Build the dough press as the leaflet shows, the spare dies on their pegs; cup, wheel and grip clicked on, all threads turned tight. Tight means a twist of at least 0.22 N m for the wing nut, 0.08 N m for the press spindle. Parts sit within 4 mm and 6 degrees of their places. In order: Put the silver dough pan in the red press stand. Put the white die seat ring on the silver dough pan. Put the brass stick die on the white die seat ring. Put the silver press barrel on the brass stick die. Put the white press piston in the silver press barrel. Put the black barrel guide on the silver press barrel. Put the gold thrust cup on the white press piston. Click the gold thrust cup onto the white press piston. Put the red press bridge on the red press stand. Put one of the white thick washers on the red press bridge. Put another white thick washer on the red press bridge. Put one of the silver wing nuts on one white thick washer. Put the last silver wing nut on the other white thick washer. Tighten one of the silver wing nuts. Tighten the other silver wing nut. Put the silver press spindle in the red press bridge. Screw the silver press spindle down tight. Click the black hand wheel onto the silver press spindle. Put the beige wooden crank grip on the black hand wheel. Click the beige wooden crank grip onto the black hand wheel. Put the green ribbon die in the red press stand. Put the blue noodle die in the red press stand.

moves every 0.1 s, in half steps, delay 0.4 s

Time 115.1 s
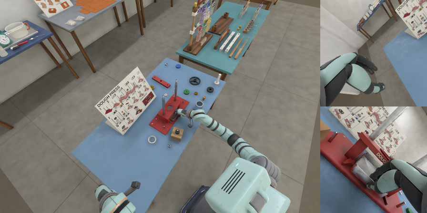C556 R522747394472594521424465555000t513535604i518543605m504544604e613740340 L448657260500600500591500458033t512483604i517438605m504438605e463647183

R500498500504500505500t500499500i500501500m499500500
R500496500508500510500t500499500m498501500
R502494499511500515500t500499500i500502500m500502500
R502488499513500519500t500500499i500503500m499503500
R504480499513500519500t500497499i500506500m499506500
R505474496510500516500t500497499
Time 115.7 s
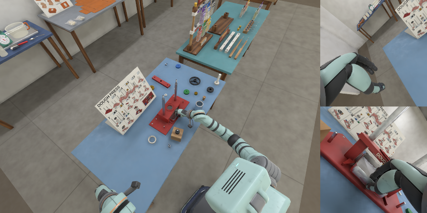C556 R522746394470593523425462555000t513532604i518544605m505545605e613741340 L448657260500600500591500458033t512483604i517438605m504438605e463647183

R505468496506500511500i500504501m499508502
R510472492504500505500i500503501m499507502
R515476489m500506501
R511484490t500500501m500501500
Rm500498500
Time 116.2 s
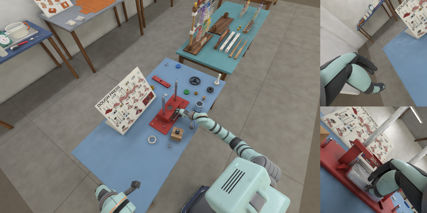C556 R522742394456584532432446550010t512527604i518550605m504549604e617745335 L448657260500600500591500458033t512483604i517438605m504438605e463647183

hold
hold
R497488492t500498500i500503500m500502500
R492478484t500492500i500508500m500508500
R483466470499500498500t500487500i500513500m500513500
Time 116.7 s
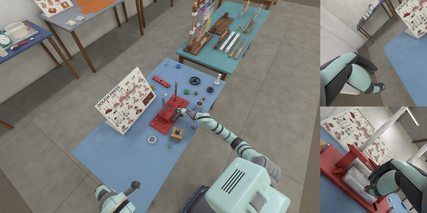C556 R524738392455583533433445550014t512526605i518552606m503553605e619745335 L448657260500600500591500458033t512483604i517438605m504438605e463647183

R472452455497500497500t500483500i500517500m500517500
R459444442496498493500t500482500i500518500m500518500
R449444431495498491500t500481500i500518500m500518500
R439454426492500490500t500486499i500513499m500514499
R431468426489500487500
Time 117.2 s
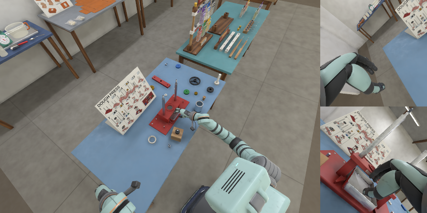C556 R521733387456584532433446550032t512517605i518562606m503562606e616745336 L448657260500600500591500458033t512483604i517438605m504438605e463647183

R425488428488498483500
R421504434485498480500i500501500
R419518441484498478500
R418530445483498476500
R420538451481498475500
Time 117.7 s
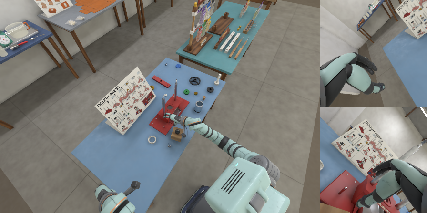C556 R504722368465590525427457553074t512496604i518583605m503583605e595741337 L448657260500600500591500458033t512483604i517438605m504438605e463647183

R425542458481498475500e430456479
R442538467484498478500e450450496
R461528479488500483500e467454507
R483516493492500490500e482468510
R496506499494500496500e493482511
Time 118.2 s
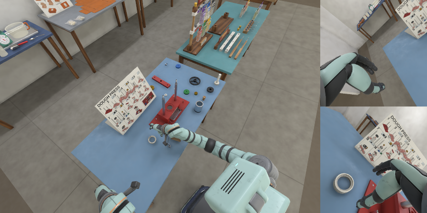C556 R481731352487599509419485557076t512495604i518583605m503584605e570733330 L448658260500600500591500458033t512483604i517438605m504438605e463647183

R502500499e498490507
hold
R504496501500500500500
hold
R504502499t500504500i500497500m501496500
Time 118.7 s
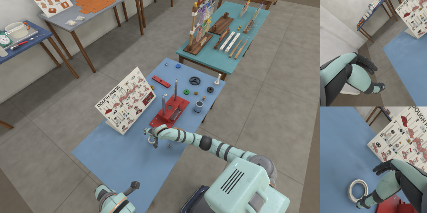C556 R474737348500600500418500557076t512495604i518583605m503584605e561723331 L448658260500600500591500458033t512483604i517438605m504438605e463647183

R506522500t500507500i500495500m501494500
R509542501i500495500m500494500
R509544501t500506500i500495500m500494500
R506536500t500507500i500495500m500494500
R504524499t500507500i500495500m500495500
R504512499t500506500i500495500m500495500
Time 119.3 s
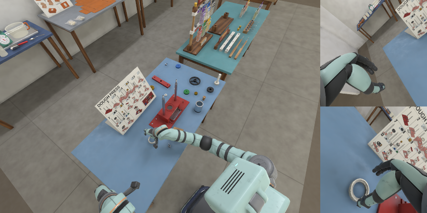C556 R474740348500600500418500557069t512499604i518580605m504581605e562724331 L448658260500600500591500458033t512483604i517438605m504438605e463647183

Rt500501500i500495500m500495500
Rt501505500i500497500m500498500
Rt501514499i500493500m500497500
Rt501523498i499489500m500495500
Rt501523497i499488499m500494499
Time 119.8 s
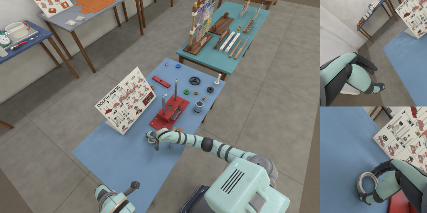C556 R475749348500600500418500557054t512507604i518574605m504574605e565728330 L448657260500600500591500458033t512483604i517438605m504438605e463647183

Rt501522497i499486499m500492499
Rm500491499
hold
hold
R502486499
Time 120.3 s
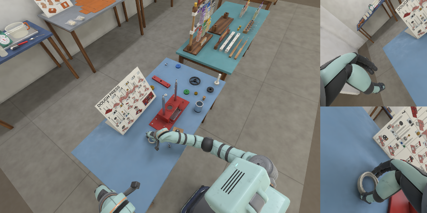C556 R475749348500600500418500557051t513509604i518572605m503573605e565728330 L448658260500600500591500458033t512483604i517438605m504438605e463647183

R504472501
R513450506
R526432514
R547424526
R565424535
R576432544
R581440546
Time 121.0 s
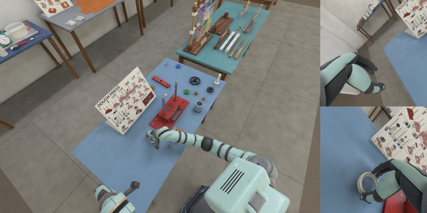C556 R476743349500600500418500557051t513509605i518572605m503573605e564727331 L448658260500600500591500458033t512483604i517438605m504438605e463647183

R582446550
R584454554e545488540
R586462560e551488538
R583468569
R569478578
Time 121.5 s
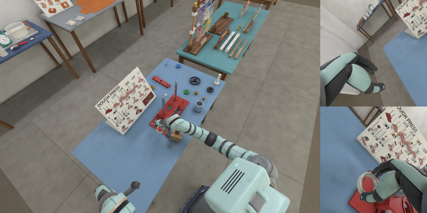C556 R493725359499600500418499557051t513509605i518572605m503572605e571725338 L448658260500600500591500458033t512483604i517438605m504438605e463647183

R550492586
R521504592
R489516592t500522496m501492499
R467522577
R457522561
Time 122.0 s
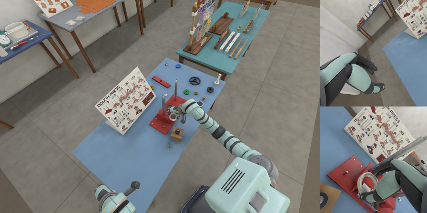C556 R515716377500600500418500557051t513509605i518572605m503572605e585722348 L448657260500600500591500458033t512483604i517438605m504438605e463647183

R462518538
R475514519
R488512508
R498512501
R501510497
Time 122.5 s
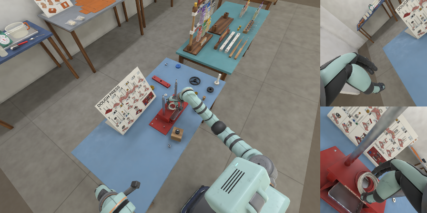C556 R511721401500600499418501557051t512509604i518572605m503573605e581713351 L448658260500600500591500458033t512483604i517438605m504438605e463647183

hold
R501498497
hold
hold
hold
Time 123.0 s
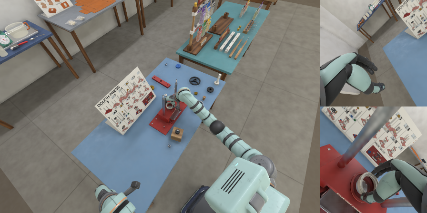C556 R508725404500600500418500557051t511509604i518572605m503573605e579712350 L448657260500600500591500458033t512483604i517438605m504438605e463647183

hold
R503498497
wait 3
R504498494502500499500t502522497
R504500492
R502502493
R503504497
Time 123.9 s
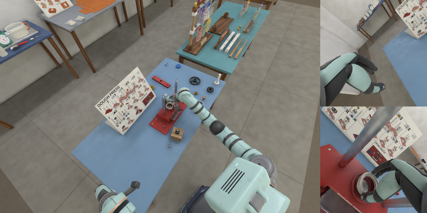C556 R508725403500600500418500557051t511509604i518572605m503573605e579712350 L448657260500600500591500458033t512483604i517438605m504438605e463647183

R504502499
R502500499
R501500497
R501500497
hold
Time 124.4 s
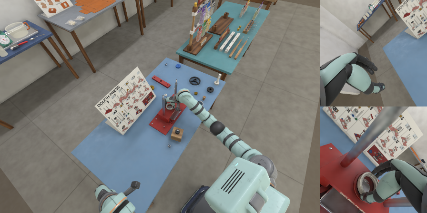C556 R508727403500600501418500557051t512509605i518572605m503573605e580714350 L448657260500600500591500458033t512483604i517438605m504438605e463647183

hold
hold
Rt501511499i500493500m500496500
Rt500500499i500499500m500499500
Rt500499500i500501500m500501500
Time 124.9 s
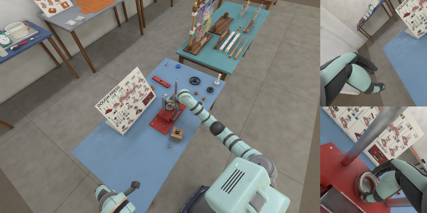C556 R508727403500600501418500557051t512509605i518572605m503573605e580714350 L448657260500600500591500458033t512483604i517438605m504438605e463647183

Rt500499500i500502500m500502500
Rt500499500i500503500m500503500
Rt500498500i500503500m500503500
Rt500491500i500508500m500508500
Rt501492500i500506500m500506500
Ri500503500m500503500
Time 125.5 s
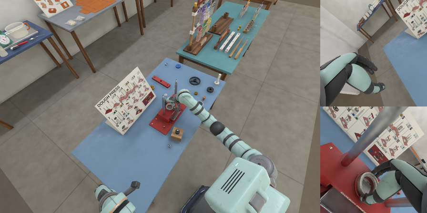C556 R508727403500600501418500557055t512506604i518574605m503574605e580714350 L448657260500600500591500458033t512483604i517438605m504438605e463647183

hold
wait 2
R503490497
R503480497
R508474497
R515474495502498499500
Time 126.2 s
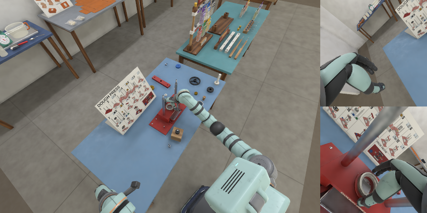C556 R508727403500600501418500557070t512498604i518581606m503581605e580714350 L448657260500600500591500458033t512483604i517438605m504438605e463647183

R534474488
R558472485500498500500
R580472488498496501500
R595474495
R599480517497496499500e553510512
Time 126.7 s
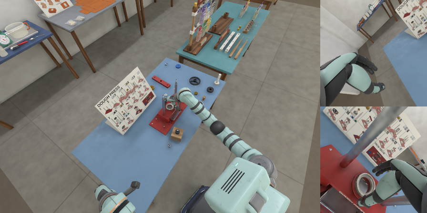C556 R509723402500600501418500557070t512498604i518581606m503581605e580713350 L448657260500600500591500458033t512483604i517438605m504438605e463647183

R592488547497494499500e541494514
R572496564
R553500569498498501500
R536500557500498500500
R522500539
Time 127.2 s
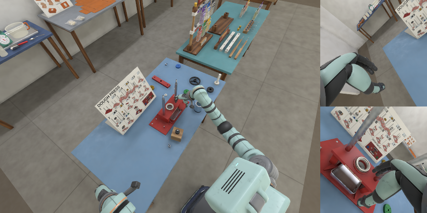C556 R531717402500600501416499554070t512498604i518581606m503581605e594718353 L448657260500600500591500458033t512483604i517438605m504438605e463647183

R511498520
hold
hold
hold
hold
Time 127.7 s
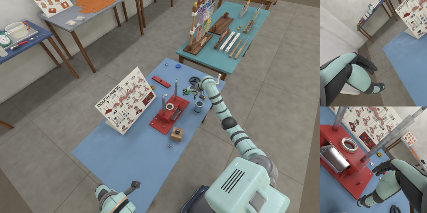C556 R544717418500600499415500552070t512498604i518581606m503581605e599712356 L448657260500600500591500458033t512483604i517438605m504438605e463647183

hold
hold
R499496498
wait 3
B501498501
B506493503
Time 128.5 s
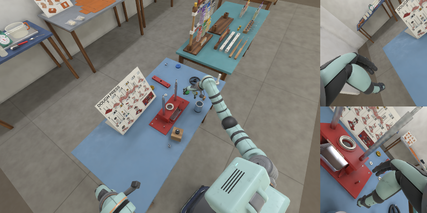C556 R544717419500600500415500552070t512498604i518581606m503581605e599711357 L448657260500600500591500458033t512483604i517438605m504438605e463647183

B513485506
B519477509
B525471512
B531465515
B535459517
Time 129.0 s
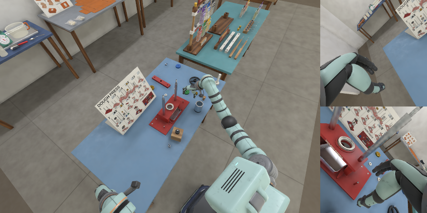C556 R543716420500600501414500552070t512498604i518581606m503581605e599711358 L448657261500600501591501459033t512483604i517438605m504438605e463647184

B538455519
B541453520
B543451520
B543450521
R502498499 B542451521
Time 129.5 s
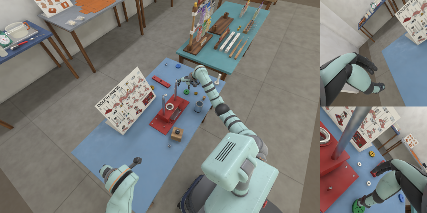C556 R534717443500600500412500547070t512498604i518581606m503581605e594711381 L448658279500600500593500464033t512483604i517438605m504438605e467647201

B540453520
B537456518
B534461516
B530466514
B524472512
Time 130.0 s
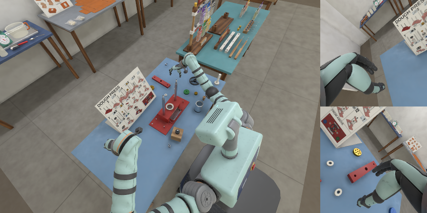C556 R520718475500600500408500539070t512498604i518581606m503581605e584711417 L447657304500600500596500471033t512483604i517438605m504438605e472647227

B518479509
B512486506
B505494503
hold
hold
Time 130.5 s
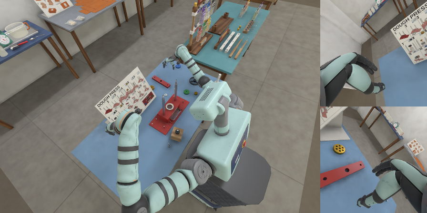C556 R508718496500600500406500534070t512498604i518581606m503581605e575711444 L445658322500600500597500477033t512483604i517438605m504438605e475647247

hold
hold
hold
hold
hold
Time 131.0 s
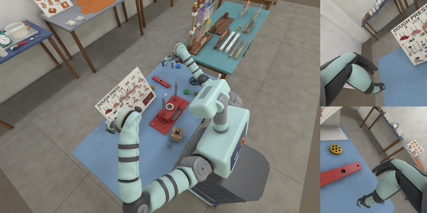C556 R506717497500600500406500534070t512498604i518581606m503581605e573711448 L445657322500600500597500478033t512483604i517438605m504438605e475647250

R495498491t500501500i500499500m500499500
R486504484
R470512472
R455518460
R443522450
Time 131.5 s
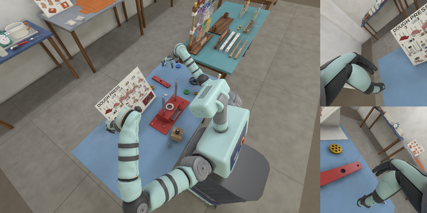C556 R506717498500600500406500534070t512498604i518581606m503581605e573711448 L445657323500600500597500477033t512483604i517438605m504438605e475647250

R434526442
R431530439
R431532439
R431534441
R436536443
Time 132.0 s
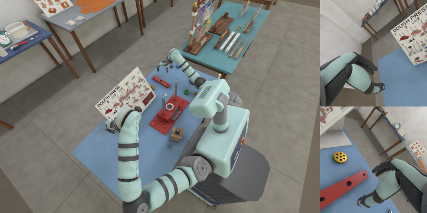C556 R494723488500600500406500534068t513499604i518580606m503580605e568715445 L445657323500600500597500478033t512483604i517438605m504438605e475647250

R449532454
R463524466
R478516478
R490508489
R499502496
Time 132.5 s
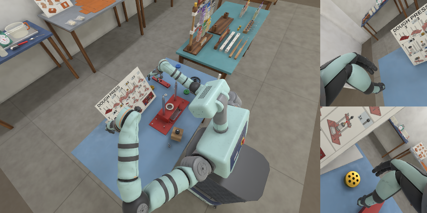C556 R474734472500600500406500534068t513499604i518580606m503580605e558718437 L445658323500600500597500477033t512483604i517438605m504438605e475647250

hold
R504498499
hold
hold
hold
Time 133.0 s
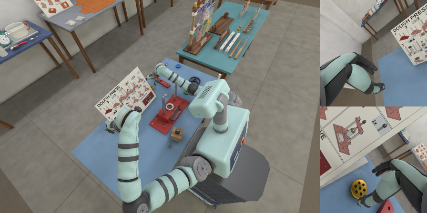C556 R469737468500600500406500534068t513499604i518580606m503580605e554719434 L445657323500600500597500477033t512483604i517438605m504438605e475647250

hold
R504496501500502500500
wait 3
R504522499t500506500i500496500m500495500
R502546499
R503546501t500506500i500496500m500495500
R503536501t500506500i500496500m500495500
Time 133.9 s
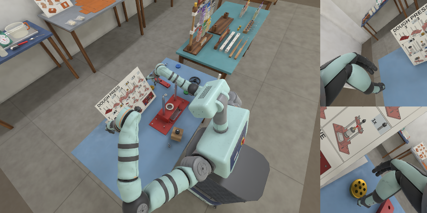C556 R470737468500600500406500534068t513499604i518580606m503580605e554720434 L445657323500600500597500477033t512483604i517438605m504438605e475647250

R504522499t500506500i500496500m500495500
R503512497t500505500i500496500m500495500
Rt500505500i500496500m500495500
Rt500505500i500496500m500495500
Rt500499500i500496500m500495500
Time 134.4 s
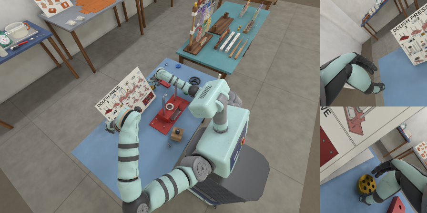C556 R470748468500600500406500534054t513507604i518574606m503573605e556723432 L445658323500600500597500477033t512483604i517438605m504438605e475647250

Rt500499500i500495500m500500499
Rt500507499i500496499m500498499
Rt501517498i500493499m500496499
Rt502523496i499490499m500493499
Ri499489499
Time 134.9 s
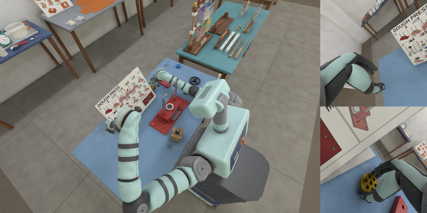C556 R470749468500600500406500534046t513509604i518569606m503568606e556724432 L445657323500600500597500477033t512483604i517438605m504438605e475647250

Rt501521496i499486498m501491498
hold
hold
R502488499
R504478499500498500500
R504476499
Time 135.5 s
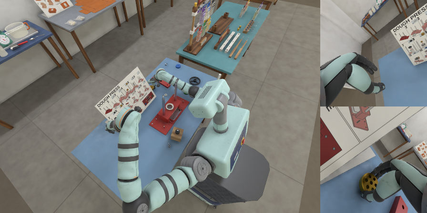C556 R470749468500600500406500534043t513513604i518569605m503568605e557724432 L445657323500600500597500477033t512483604i517438605m504438605e475647250

R506478500
R516470499500498500500
R527460499500494500500
R542450499500492500500
R554440498500492500500
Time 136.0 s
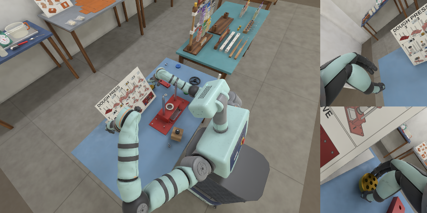C556 R470747468500600500406500533043t513512604i518568605m503567605e556723432 L445657323500600500597500477033t512483604i517438605m504438605e475647250

R556440498500492500500
R550450498498494501500
R537462498
R523476499499498498500
R513488500
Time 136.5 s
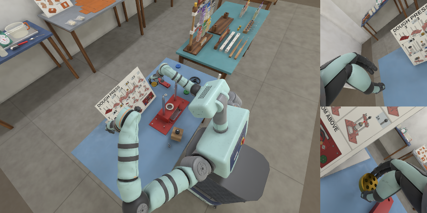C556 R478736468500600501404500529043t513512604i518568605m503567605e561724436 L445658323500600500597500477033t512483604i517438605m504438605e475647250

hold
hold
hold
hold
B493503496
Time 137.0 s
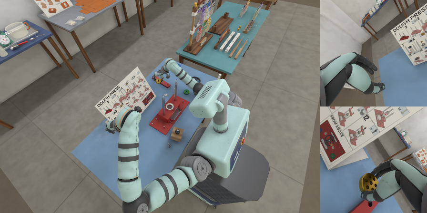C556 R487728468500600500403500525043t513512604i518568605m503567605e565724439 L445657323500600500597500478033t512483604i517438605m504438605e475647250

B482507490
B470512484
B460516479
R506488492 B451519474
B446522471
B445523470
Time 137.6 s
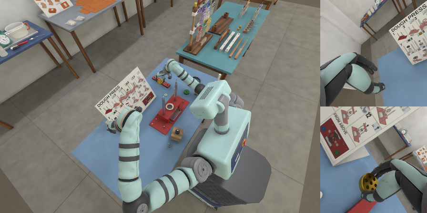C556 R492729466501600500404501527043t513512604i518568605m503567605e569724436 L447658322500600500597500475033t512483604i517438605m504438605e476647249

B446522470
B449520472
B456518476
B465514481
B476509487
